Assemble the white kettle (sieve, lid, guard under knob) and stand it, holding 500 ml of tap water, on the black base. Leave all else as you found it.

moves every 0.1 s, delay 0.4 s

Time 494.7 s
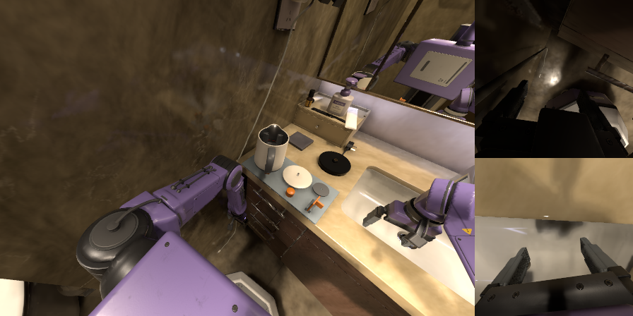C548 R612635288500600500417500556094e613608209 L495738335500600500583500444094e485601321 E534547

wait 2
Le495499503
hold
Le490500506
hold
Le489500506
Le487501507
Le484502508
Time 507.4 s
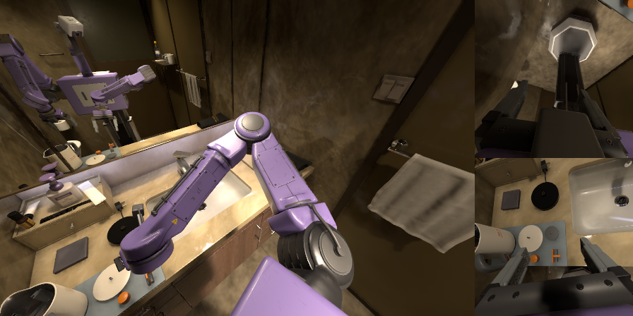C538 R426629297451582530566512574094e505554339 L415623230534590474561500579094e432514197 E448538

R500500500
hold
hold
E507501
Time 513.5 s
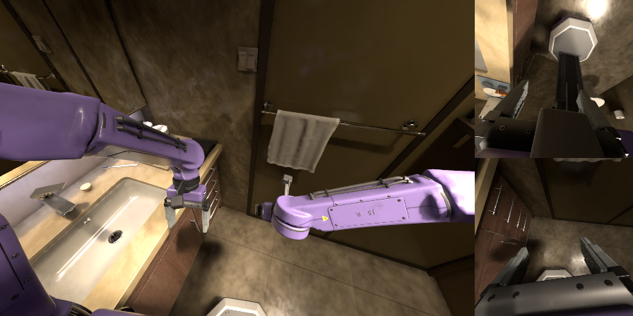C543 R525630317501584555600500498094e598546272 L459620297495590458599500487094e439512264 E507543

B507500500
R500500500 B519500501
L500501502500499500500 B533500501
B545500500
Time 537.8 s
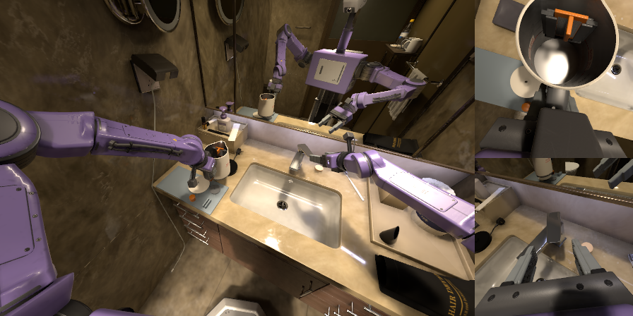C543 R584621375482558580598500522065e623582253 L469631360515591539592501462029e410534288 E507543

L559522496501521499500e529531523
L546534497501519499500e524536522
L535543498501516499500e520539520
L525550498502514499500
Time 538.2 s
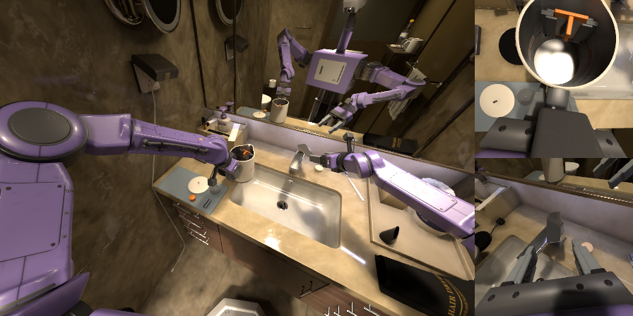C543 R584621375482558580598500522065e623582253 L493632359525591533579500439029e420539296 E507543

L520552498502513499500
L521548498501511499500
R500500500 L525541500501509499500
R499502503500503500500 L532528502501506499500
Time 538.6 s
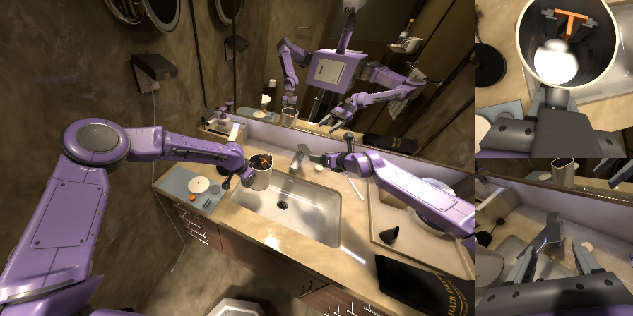C543 R584621375482558580598500522065e623582252 L509643358532591527564500423029e429550303 E507543

R497506507501506500500 L536516504501504499500
R495512515501508500500 L539505506
R493516522501509500500 L539500507
R494518526 L540497507e531521497
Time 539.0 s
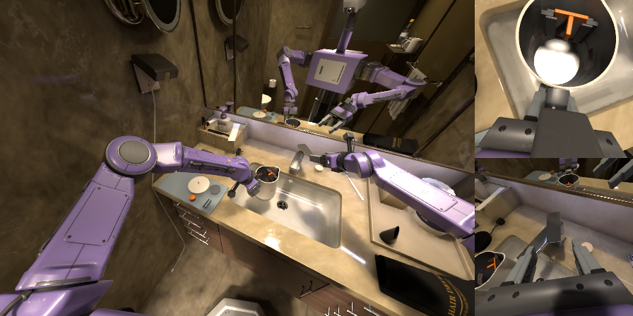C543 R584621375482558580598500522065e623582253 L517660357535591523554500416029e436563308 E507543

R494518526 L540497507
R497515522 L540497506
R497512517 L539497506
R499508510 L535496505
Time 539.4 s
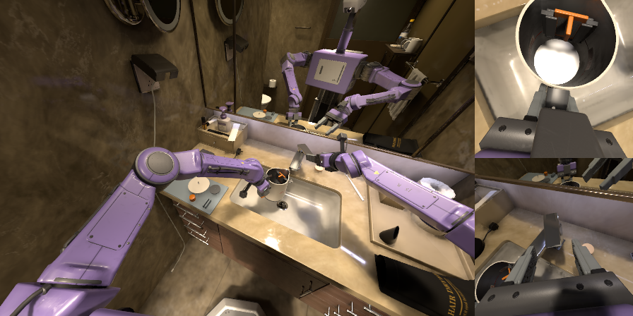C543 R583625381489557581599500513065e620583257 L530663359535591522552501414029e446571308 E507543

L528496504
L518497503
hold
hold
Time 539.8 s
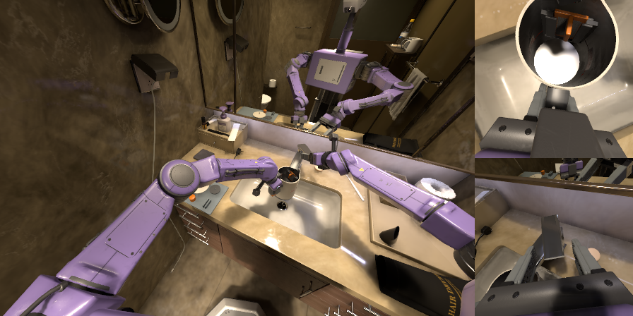C543 R582630388490557581599500512065e615586264 L543662361535591522552500414029e458579306 E507543

R499499500500500500460
R499499500500500500460
R500499500500500500460
R500499499500500500464
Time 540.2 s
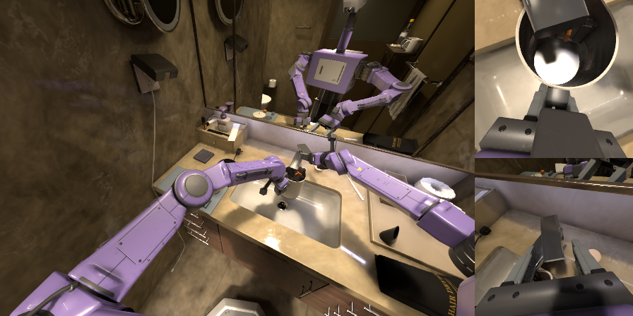C543 R582631389490557581599500512065e614586266 L549662362535591522552501414029e466584302 E507543

hold
L500498500500500498500
hold
hold
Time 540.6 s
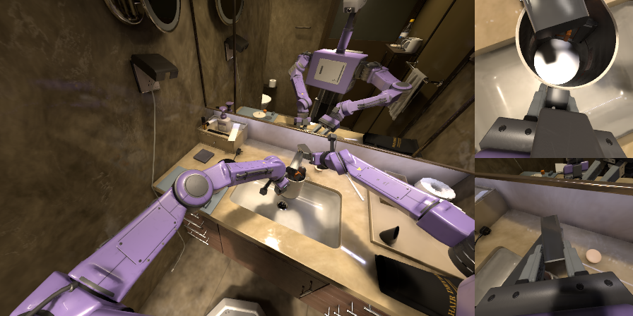C543 R582631389490557581599500512036e614586266 L549662362535591522552501414029e466584302 E507543

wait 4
R499498499
hold
hold
R499493500493501499500
R500488501485501498500
R499484503479501497500
R499482505478501497500
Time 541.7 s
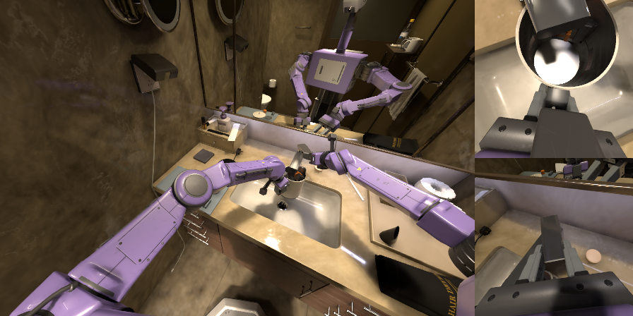C543 R581631389490557581599500512036e614586266 L549662362536591522552500414029e466584302 E507543

R499482506478501497500
R499483507480500498500
R499487505486500499500
hold
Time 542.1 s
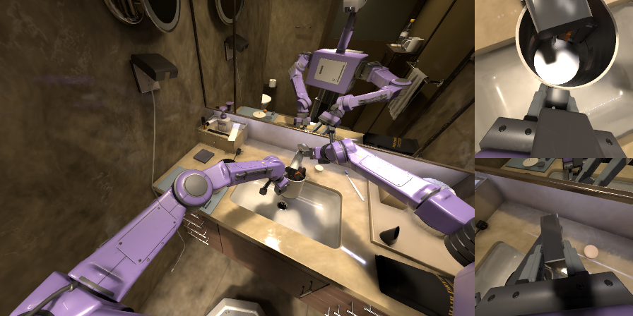C543 R581628389492571570599500512036e612582269 L549662362536591521552500414029e466584302 E507543

hold
hold
hold
R500497500
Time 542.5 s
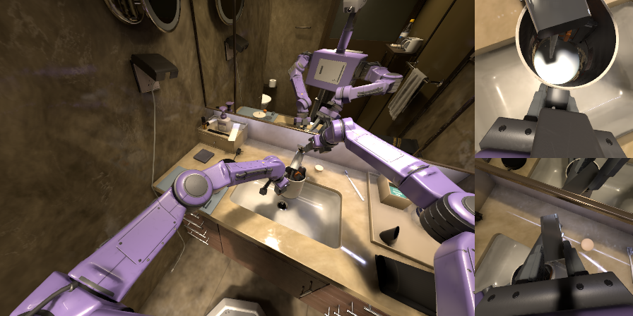C543 R581624391494585553599500512036e602575279 L549662362536591522552500414029e466584302 E507543

hold
hold
hold
hold
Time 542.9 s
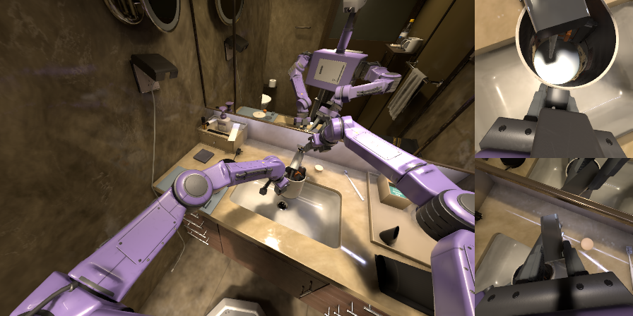C543 R581624391494585552599500512036e600575280 L549662362536591522552500414029e466584302 E507543

hold
hold
hold
hold
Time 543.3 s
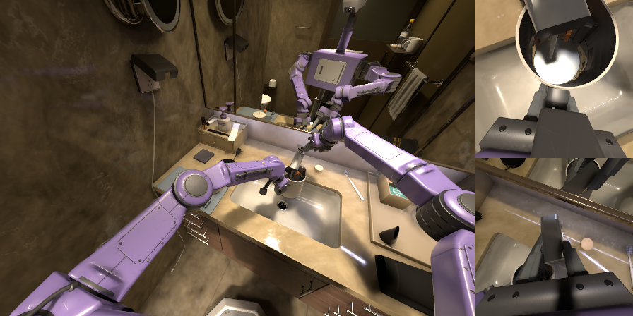C543 R581624391494585552599500512036e600575280 L549662362536591521552500414029e466584302 E507543

hold
hold
hold
hold
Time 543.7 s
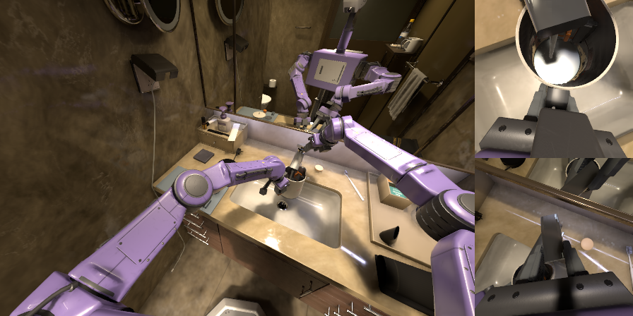C543 R581624391494585552599500512036e600575280 L549662362536591521552500414029e466584302 E507543

hold
hold
hold
hold
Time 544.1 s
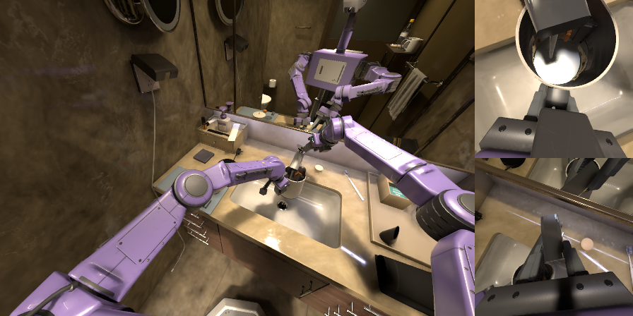C543 R581624391494585552599500512036e600575280 L549662362536591521552500414029e466584302 E507543

hold
hold
hold
hold
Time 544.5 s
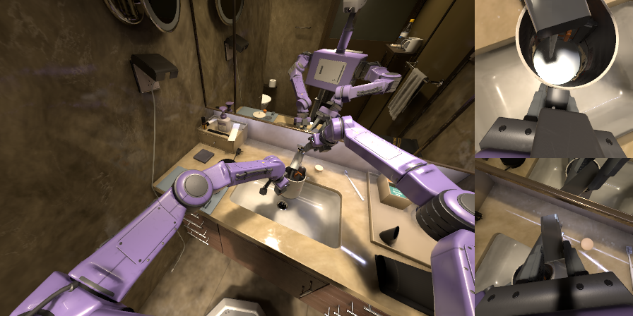C543 R581624391494585552599500512036e600575280 L549662362536591521552500414029e466584302 E507543

hold
hold
hold
hold
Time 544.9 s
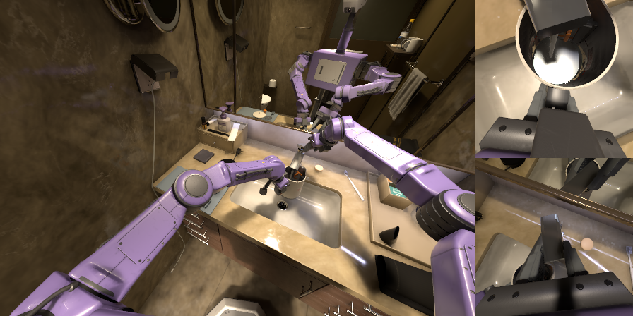C543 R581624391494585552599500512036e600575280 L549662362536591521552500414029e466584302 E507543

hold
hold
hold
hold
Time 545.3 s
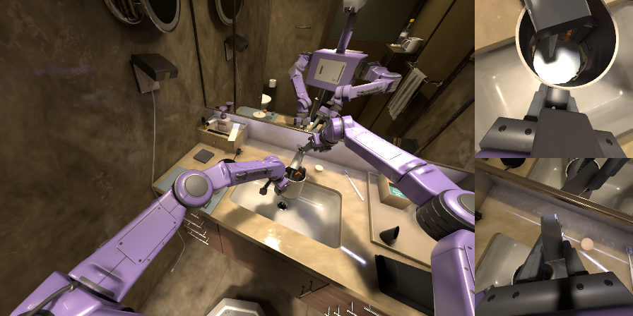C543 R581624391494585552599500512036e600575280 L549662362536591521552500414029e466584302 E507543

hold
hold
hold
hold
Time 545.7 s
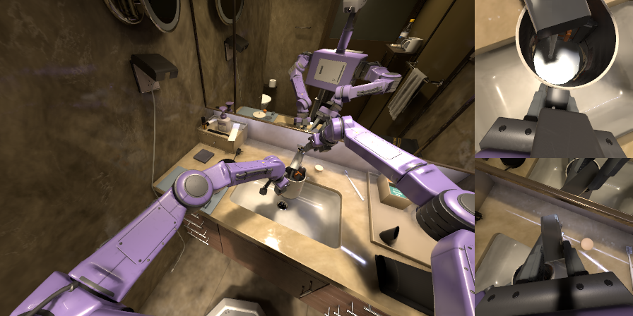C543 R581624391494585552599500512036e600575280 L549662362536591521552500414029e466584302 E507543

hold
hold
hold
hold
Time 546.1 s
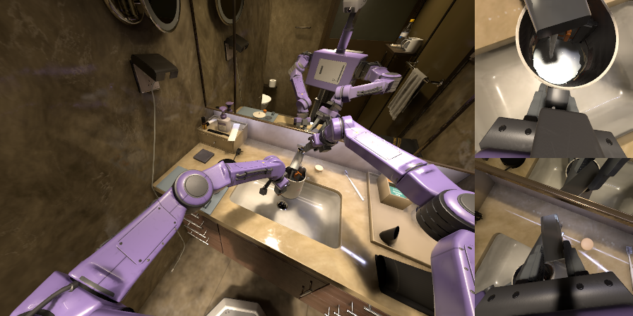C543 R581624391494585552599500512036e600575280 L549662362536591521552500414029e466584302 E507543

hold
hold
hold
hold
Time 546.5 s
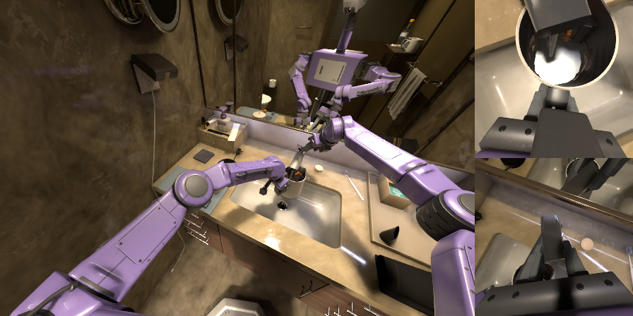C543 R581624391494585552599500512036e600575280 L549662362536591521552500414029e466584302 E507543

hold
hold
hold
hold
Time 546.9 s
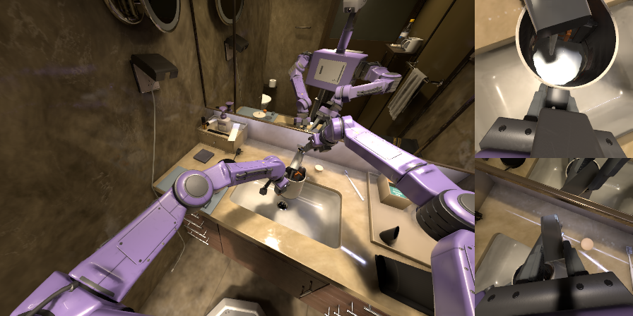C543 R581624391494585552599500512036e600575280 L549662362536591521552500414029e466584302 E507543

hold
hold
hold
hold
